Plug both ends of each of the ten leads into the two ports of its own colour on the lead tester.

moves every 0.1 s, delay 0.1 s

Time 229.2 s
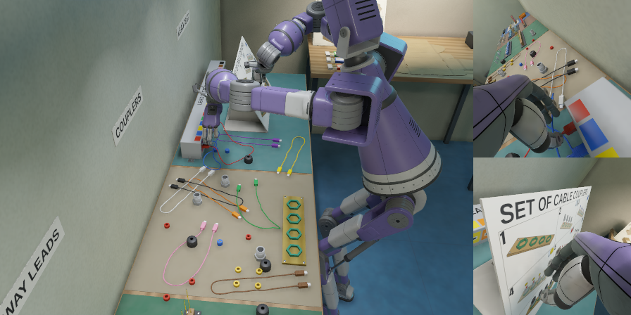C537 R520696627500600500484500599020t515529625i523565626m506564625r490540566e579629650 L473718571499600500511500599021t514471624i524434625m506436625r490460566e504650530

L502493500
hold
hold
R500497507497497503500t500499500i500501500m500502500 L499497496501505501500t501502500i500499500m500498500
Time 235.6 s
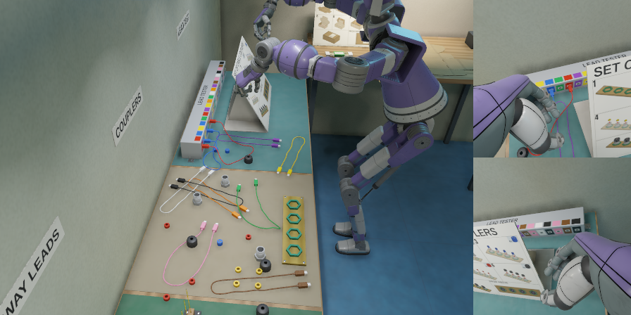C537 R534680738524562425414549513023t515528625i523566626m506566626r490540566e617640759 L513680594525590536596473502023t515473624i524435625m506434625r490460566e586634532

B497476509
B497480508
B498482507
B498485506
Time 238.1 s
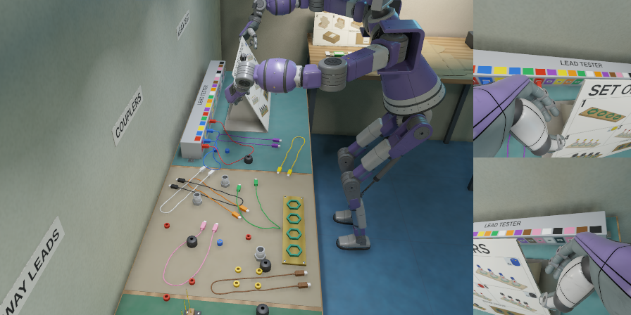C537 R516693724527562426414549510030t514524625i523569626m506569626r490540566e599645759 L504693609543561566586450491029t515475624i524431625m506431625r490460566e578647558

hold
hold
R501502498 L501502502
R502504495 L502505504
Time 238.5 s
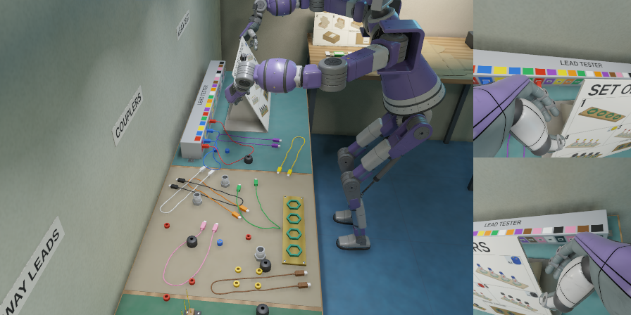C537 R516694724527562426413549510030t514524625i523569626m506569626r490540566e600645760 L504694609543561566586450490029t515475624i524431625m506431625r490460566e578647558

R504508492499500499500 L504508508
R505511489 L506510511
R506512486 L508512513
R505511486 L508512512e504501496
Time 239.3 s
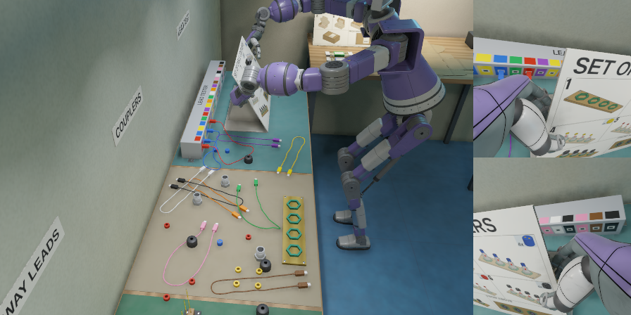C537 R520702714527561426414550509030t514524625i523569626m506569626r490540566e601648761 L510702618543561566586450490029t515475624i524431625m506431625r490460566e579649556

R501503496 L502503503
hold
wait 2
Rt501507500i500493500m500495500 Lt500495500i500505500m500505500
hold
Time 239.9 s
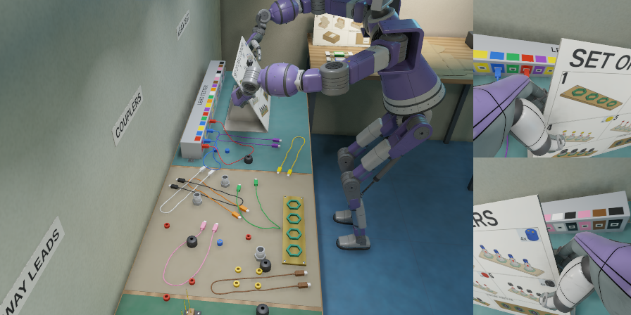C537 R521703713527561426414550510030t514524625i523569626m506569626r490540566e601648761 L510703619543561566586450490029t515475624i524431625m506431625r490460566e579650556

Ri500493500m500494500 Li500505500m500505500
Rt500505500i500493500m500494500 Lt500496500i500505500m500505500
Rt500505500i500493500m500494500 Lt500497500i500505500m500505500
Ri500493500m500494500 Lt500497500i500505500m500505500
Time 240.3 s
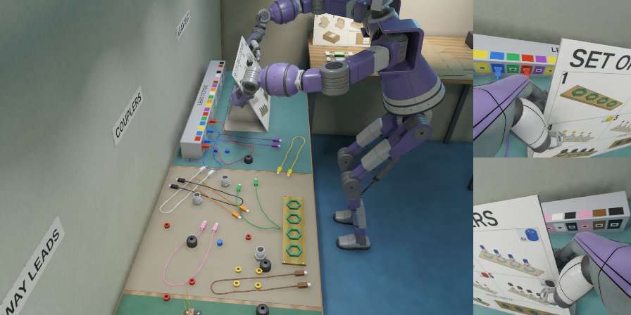C537 R520703713527561426414550510014t515532625i523560626m506562626r490540566e601648761 L510703619543561566586450490017t515470624i524437625m506438625r490460566e579650556

Rt500505500i500493500m500494500 Lt500496500i500505500m500505500
Rt500505500i500494500m500494500 Li500505500m500505500
Rt499505500i500495499m500494500 Lt500496500i500505500m500505500
Rt500502499i500496498m500499499 Lt500496500i500506500m500506500
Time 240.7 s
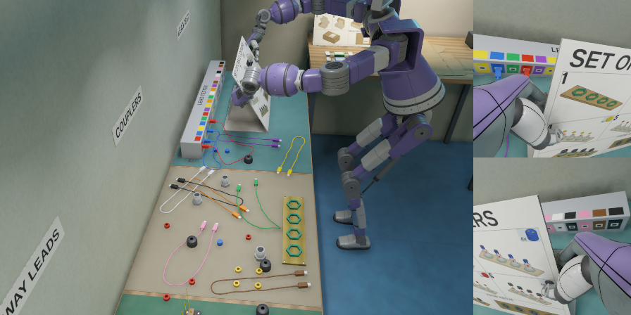C537 R521703713527561426414550509002t515537625i524553626m506554626r490540566e601648761 L510703619543561566586450490007t516466624i524444626m506444626r490460566e579650556

Rt500507497i499495498m500498498r500500499 Lt499496500i500505500m500505500
Rt501513495i499495498m500497497r500500497 Lt499496500
R501499500t502516495i499495498m500496498 L500499500t500497499i499502499m500502499
R500497500t502514495r500500497 L500498500t501492497i498503498m499504497r500500498
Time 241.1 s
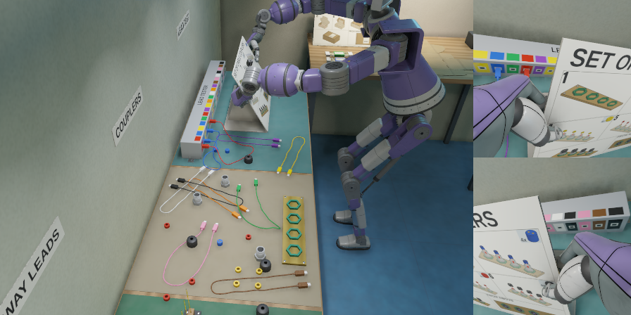C537 R520703713527561426414550510000t515537624i524550625m506551624r490540564e602648761 L510703619543561566586450490001t515464625i524448626m507448626r490460566e579650556

R502495500m500498499r500500497 L502496500t501487495i498505497m499506496r500500497
R505492499 L506493499
R513493499r500500497 L512493498i499506498m500507497r500500497
R521496498 L520496497r500500497
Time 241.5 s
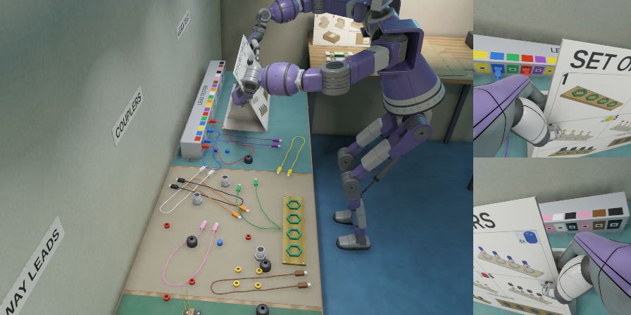C537 R522701713527561426414550510000t515537624i524550625m506551624r490540561e604647763 L512701619543561566586450490000t515462624i523448625m506448625r490459563e581648554

R525499498r500501497 L525499497
R526499498e521494514 L527499497r500500497
R527499498 L527499497
R527499497r500501498 L526499497
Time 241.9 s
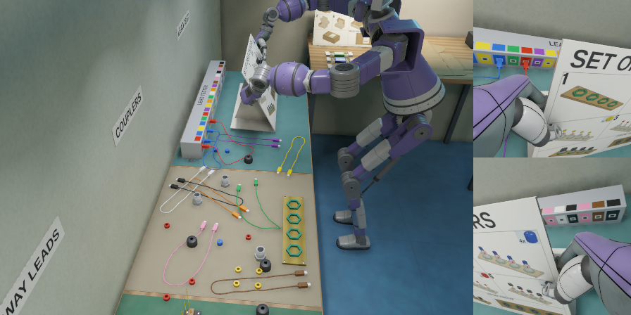C537 R532700712527561426414550510000t515537624i524550625m506551624r490541558e612645769 L522700618543561566586450491000t515462624i524449625m507448626r490459559e589648546

R526500497 L525500497r500499498e517495486
R525501498 L524501497
R519503498 L519503498
R511506499 L511506499t502488496m498507496r500499499
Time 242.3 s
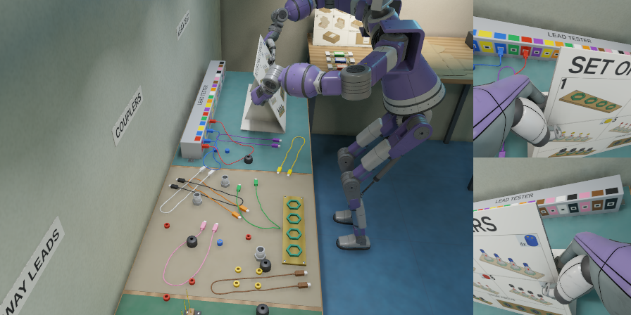C537 R542700711527561426414550510000t515537624i524550625m506551624r490542556e620645772 L532700616542561567586450491000t515462624i524449625m507448626r490459557e595646541

R504507499 L504507500
R500506500 L501506500
R500505500
L500505500
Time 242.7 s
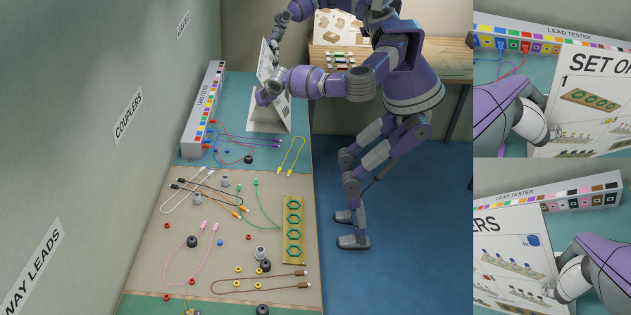C537 R544702711527561425414550510000t516536624i524549625m506551623r490542556e621645773 L534702616542561567586450490000t516462624i524449625m505449625r490458556e596647540

hold
hold
hold
R500505499t500507498i499498500 Lt500494498i499502499m500503499
Rt499500500i500501500m500499500 Lt499500500i500500501m500501500
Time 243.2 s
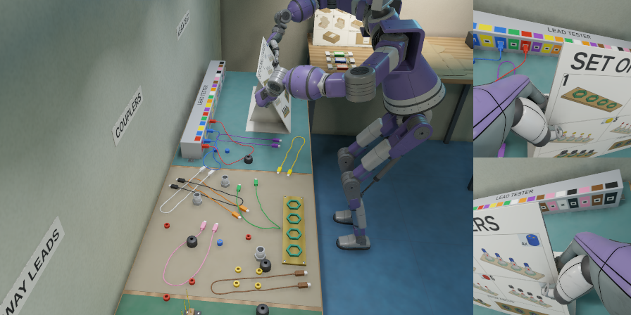C537 R544702711527561425414550510000t517536625i524549625m506550623r490542556e621645773 L534702616543561567586450490000t517463624i524449625m505449625r490458556e596647540

Rt500499500m500501500 Lt500501500i500499500m500499500
Rt500499499i500502500m500503500 Lt500501500i500498500m500498500
Rt500499499i500502501m500504500 L500501501t500501500i500498499m500497500
Rt500499499i500503501m500504500 Lt500502500i501494500m500496500
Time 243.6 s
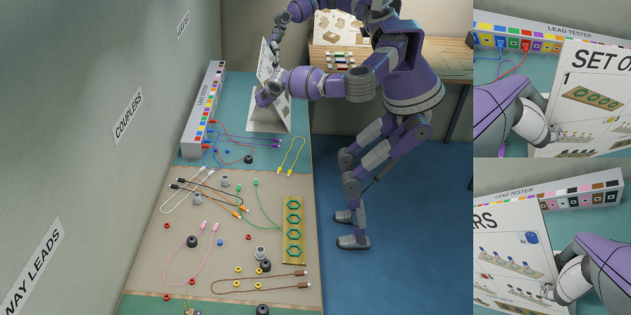C537 R544703711527561426414550509004t517533624i524551626m506553623r490542556e621646773 L534703616543561566586450490002t517466625i523450626m506448625r490458556e596647541

Rt499493500i500511500m500509501r500499504 Lt499508499i501484500m500489500r500501503
Rt499486500i500517500m500515502r500499505 Lt499513499i501479499m500485500r500501505
Rt499489500i500516500r500499505 Lt499510500i500485499r500501505
Rt499496500i500510499r500499506 Lt499504500m501493500r500501506
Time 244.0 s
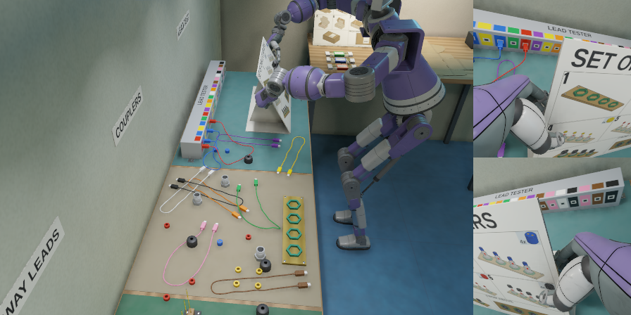C537 R544703711527561426414550510030t516522624i524566626m506566625r490541561e621646773 L534703616543561566586450490029t516477624i524431625m506434625r490459561e596647541

Rt499502500 Li499500500r500501505
Rt500503500m500501500 Lt500498500
R500499502r500500502 L499499498
R499496504t500501500 L498497496
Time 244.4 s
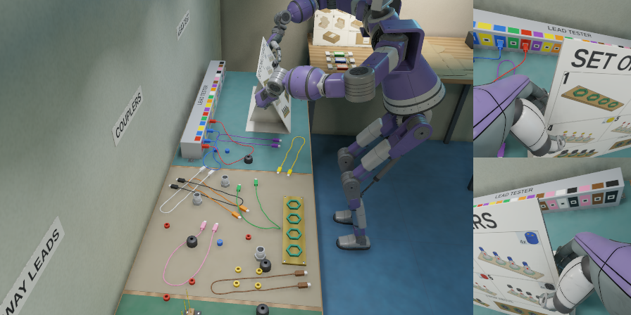C537 R544703711527561426414550509030t515524624i524569625m506569625r490540565e621646773 L534703616543561566586450490030t515476624i523431625m506431625r490460566e596647541

R497492508 L496493493
R495489512 L494488489
R493486516 L491485485
R493485518501500501500 L490485483
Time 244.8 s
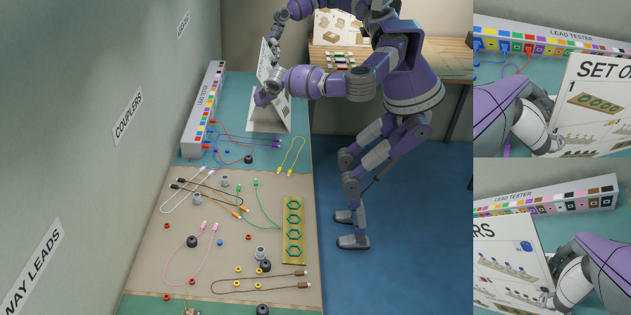C537 R542699715527561426414550510030t515524624i524569625m506569625r490540566e621645773 L531699612543561567586450490029t515476624i523431625m507431625r490460566e597646540

R493482519 L490483483
R492478520 L490478482
R492474521 L489473482
R492470520 L488470482
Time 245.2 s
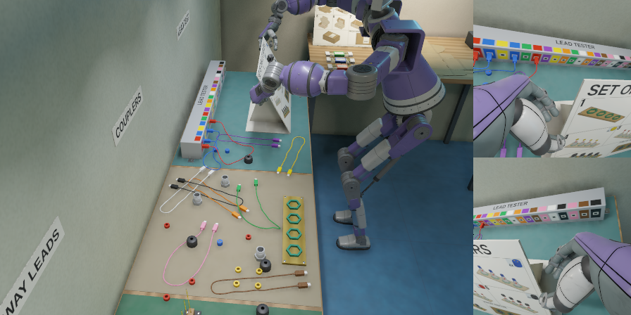C537 R539690724526562426413549510030t515524624i524569625m506569625r490540566e621643773 L527690604543561567586450491029t515476624i523431625m507431625r490460566e596644540

R494473517e498489499 L491474485
R496479512 L493479489e497491502
R498488507 L496489494
L498495498
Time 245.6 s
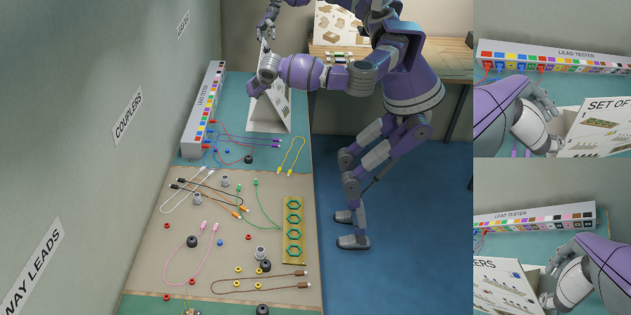C537 R537681729526562426413549510030t515524624i524569625m506569625r490540566e621639773 L524681600543561567586450490029t515476624i523431625m507431625r490460566e595641541

L500500500
hold
hold
R504500498505500502500t500501500 L501503500498504501500t500499500i500501500
R510499496511499504500t500505499i500497499m500498499r500500499 L502507500496510503500t500496500m500501500
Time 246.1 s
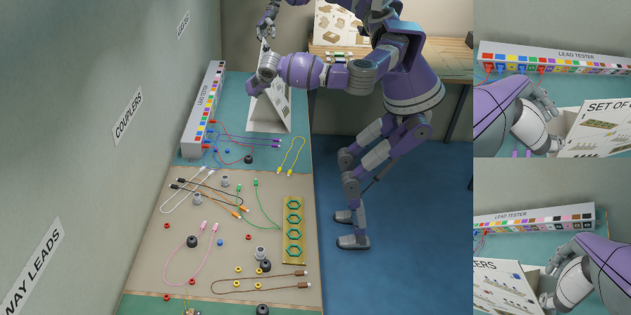C537 R538681729527562426413549510030t515524624i524569625m506569625r490540566e621639773 L524681600543561566586450490029t515476624i523431625m507431625r490460566e595641541

R518498492519499508500t500502500i500498500m500498500r501500500 L504512501494518505500t500499500
R525499489527498510500t500502500i500499500m500499500r500500499 L505517501492525508500t500499500
R529499487531498512500t500505499i499498500m500497499r500500499 L507519502491528510500t500494499i500503500m500503500r500500499
R530499487532498512500t500499500i499500500m500500501r499500500 L508520502491529512500t499500500i500499500m500499500r500500501
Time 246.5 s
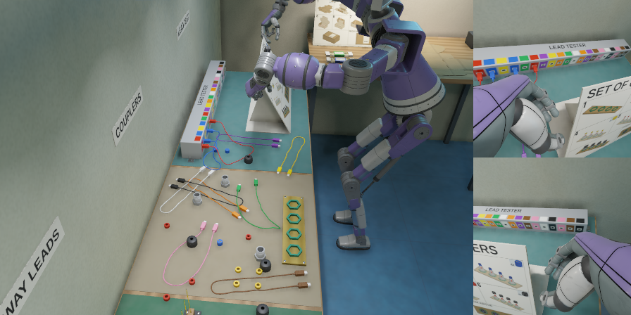C537 R545681726519584449408534521026t515527624i524567625m506568625r490540566e629636775 L526687599553571547585456471026t515473624i523432625m506432625r490460566e591643544

R530500487532498513500t500504500i500498500m500498500 L508521501492530513500t500495499i500502500m500502500r500500499e493502506
R528500488530498513500t500499501m500500501r500500501 L509521501494530513500t500502500r500500501e495502504
R521500490523498510500t500502500m500498499 L509520501496530513500t500497500r500500499
R515500493516499507500t500498500m500499500 L510520501497530513500t501493499i500504499m500504499r500500498
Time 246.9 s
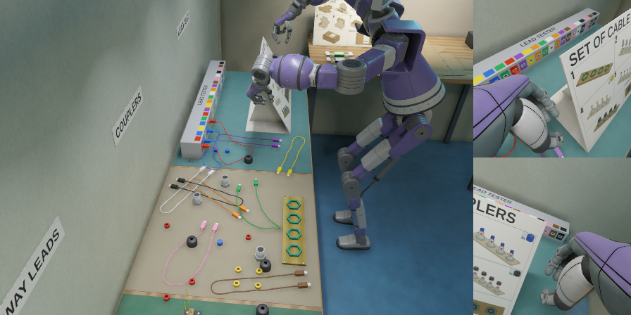C537 R556682723503599490404506528022t515529624i524566625m506566625r490540566e631635776 L529696598552584516573466441021t515470624i523434625m506434625r490460566e589644546

R507500497508499503500m501500500 L510520501498530514500t501489497i500505498m500505498r500500497
Rm500501500 L510521500500529514500t500504501i501499501m500499501r500500501
L510521499502529514500
L510520498503529514500i500497501
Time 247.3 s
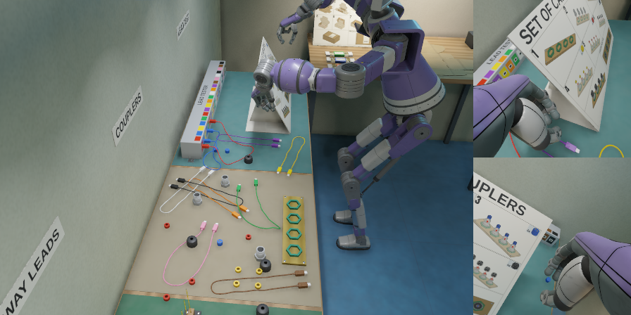C537 R559682722499600500404499527023t515528624i524565625m507566625r490540566e630635776 L533705598537593495548477415015t516466623i524436625m506436625r490460564e590648545

L511521498504530514500m500499500e507506495
L511522498506530513500
L510521498507529512500
L510522497508529511500
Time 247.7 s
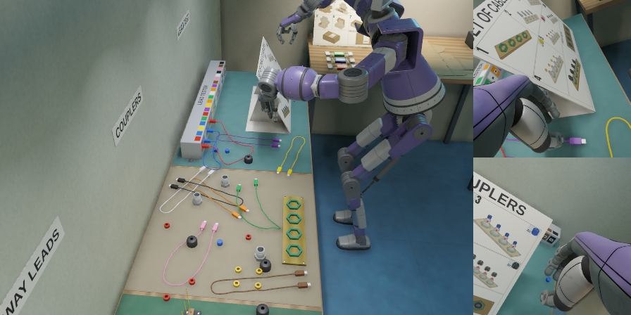C537 R559682722499600500404499527023t515528624i524565625m506566625r490540566e630635776 L536714597515598491511490401022t515472625i523434625m506434625r490460566e593652543

L509526497508526509500
L507529497508522507500
L504525499505514504500
L502517499
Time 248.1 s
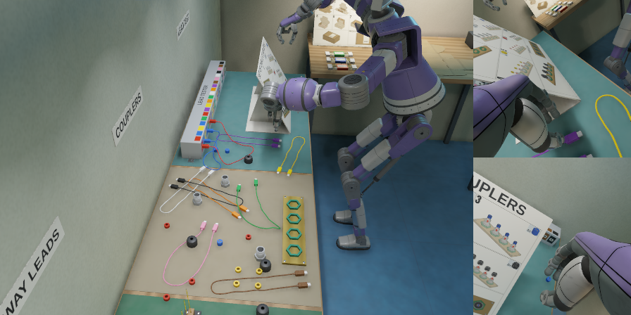C537 R559682722499600500404499527023t515528624i524565625m506566625r490540566e630635775 L539724596501600500478500402022t515472625i523434625m506434625r490460566e593657544

L501508500500501501500
hold
hold
hold
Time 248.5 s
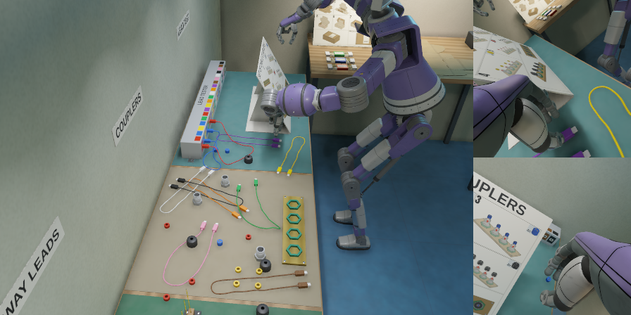C537 R559682722499600500404499527023t515528624i524565625m506566625r490540566e630635776 L540727596500600500475500403022t515472625i523434625m506434625r490460566e593658544

L499503500500499500500
L498507500500498500500
L498512500500496500500
L499516500500496500500e498504502
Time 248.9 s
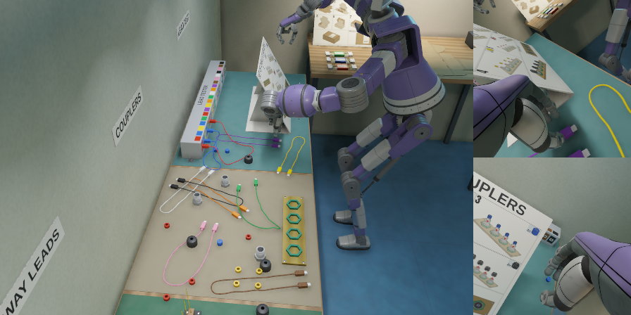C537 R559682722499600500404499527023t515528624i524565625m506566625r490540566e630635775 L539730596500600500478500402022t515472625i523434625m506434625r490460566e593659545

L499516500500497500500e498503502
L499513500
L500509499
L500506499
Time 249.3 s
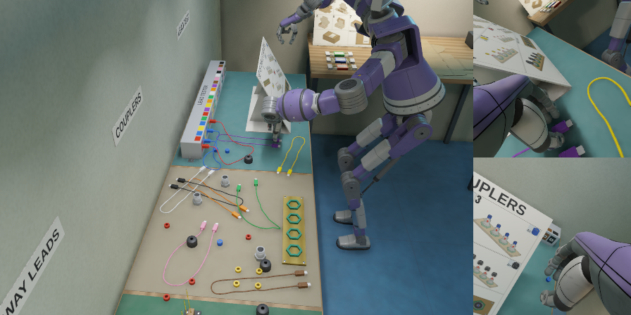C537 R559682722499600500404499527023t515528624i524565625m506566625r490540566e630635776 L539736596500600500481500402022t515472625i523434625m506434625r490460566e592661545

L500503500
hold
hold
hold
Lt500494500i500504500m500505500
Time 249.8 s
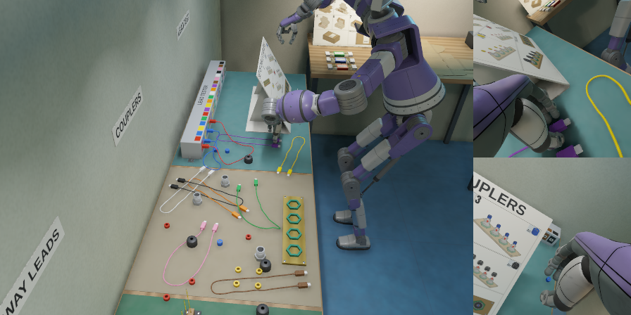C537 R559682722499600500404499527023t515528624i524565625m506566625r490540566e630635776 L539736596500600500481500402022t515472625i523434625m506434625r490460566e592661546

hold
Lt500494500i500504500m500505500
Lt500495500i500504500m500505500
Lt500495500i500504500m500505500
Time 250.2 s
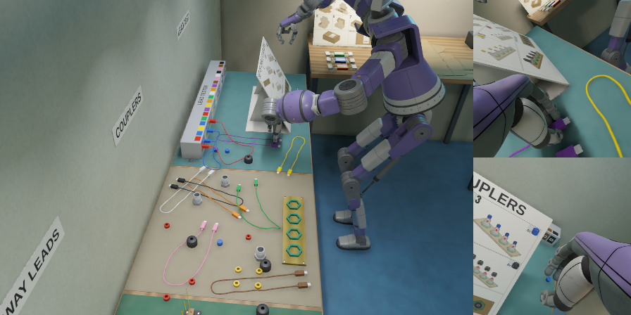C537 R559682722499600500404499527023t515528624i524565625m506566625r490540566e630635776 L539736596500600500481500402011t515466625i523439625m507440625r490460566e592661546

Lt500499500i500504500m500501500
Lt500495499i500501500m500502499
Lt501489496i499503498m499505497r500500498
Lt501483494i499506498m499508497r500500497
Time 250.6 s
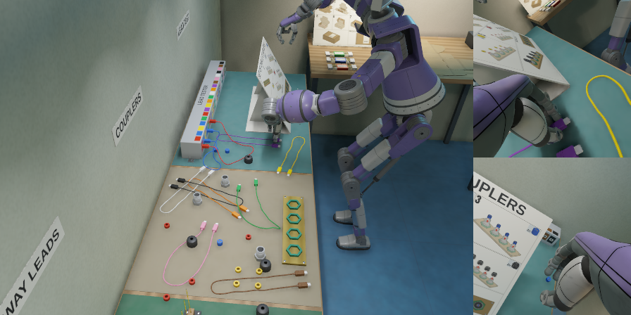C537 R559682722499600500404499527023t515528624i524565625m506566625r490540566e630635776 L539736596500600500481500402009t515465625i524440626m507441626r490460565e592661546

Li499507497m499508496
R501497500500501500500 L500498500t501484494i499508497r500500497
R501491499500502500500 L500495500m500509496r500500497
R502479499500504500500 L500489500500499500500
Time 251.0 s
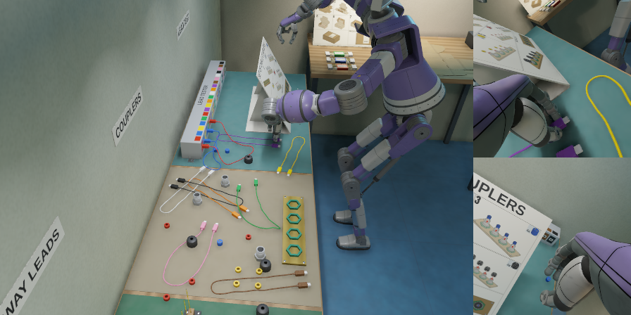C537 R559680722499600500404499528023t515528624i524565625m506566625r490540566e630634775 L539735596500600500481500402008t515464624i524441625m506441625r490460561e592661545

R503467499500507500500e496485497 L500483500i499507498m500508497r500500497
R505457500501508500500e495479495 L500471500500492500500
R505455500501509500500e494478494 L500458500500481500500
R504461499500508500500 L500448499500472500500t501485495r500499498
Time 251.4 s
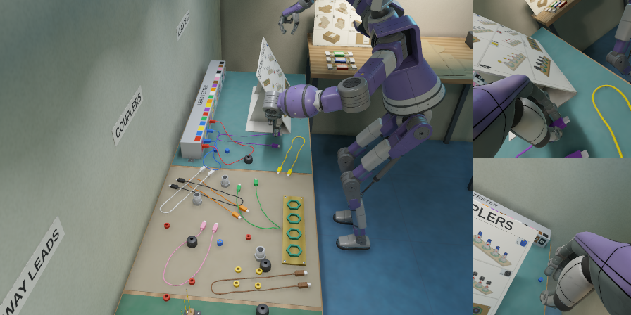C537 R561665722499600501408499539023t515528624i524565625m506566625r490540566e628627774 L538724596500600500494500400008t515464624i524440625m507441626r490460559e596655541

R503473499500506499500 L501446500500469499500
R501483500 L500443500500467500500
R500494500500501500500 L500444501501467500500m499509496r500499499
L500445500501467500500
